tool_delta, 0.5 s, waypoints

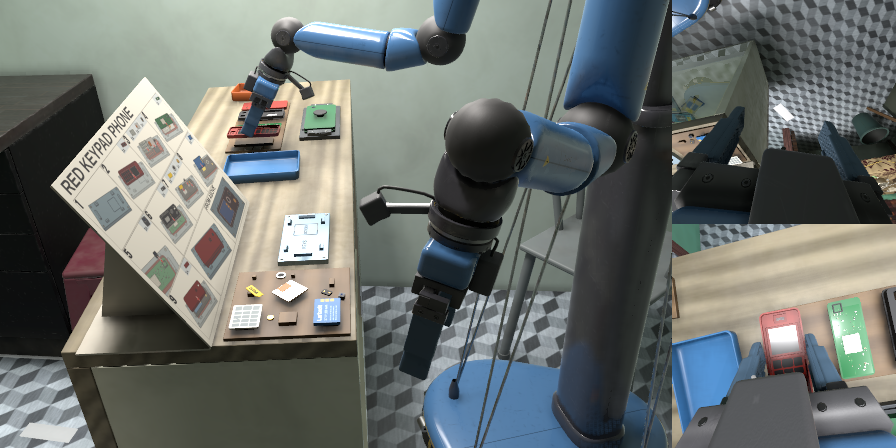R -229 534 1382, -48 88 2, 4 0 100, 51. L 69 454 531, -23 97 -4, -37 -13 -92, 94. Base. Camera 592, -3 50 86, 100 6 0

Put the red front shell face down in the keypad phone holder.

R461358463472499551498 L501500500 B500500500
